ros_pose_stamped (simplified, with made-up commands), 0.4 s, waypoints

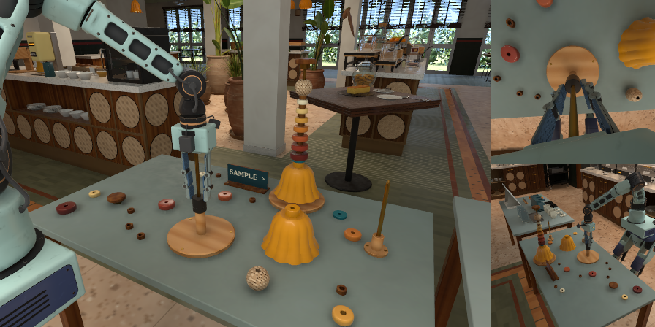R 481 -30 145, 0 -1 -100, 19 -98 1, 36. Base. Camera -106 -493 524, 81 44 -38, 48 -88 0
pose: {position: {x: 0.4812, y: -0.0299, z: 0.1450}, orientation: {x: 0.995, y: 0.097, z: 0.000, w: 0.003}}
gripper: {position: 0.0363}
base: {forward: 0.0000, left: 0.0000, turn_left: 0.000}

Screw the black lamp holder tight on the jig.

pose: {position: {x: 0.4821, y: -0.0295, z: 0.1390}, orientation: {x: 0.995, y: -0.101, z: 0.002, w: -0.002}}
gripper: {position: 0.0275}
base: {forward: 0.0000, left: 0.0001, turn_left: 0.000}
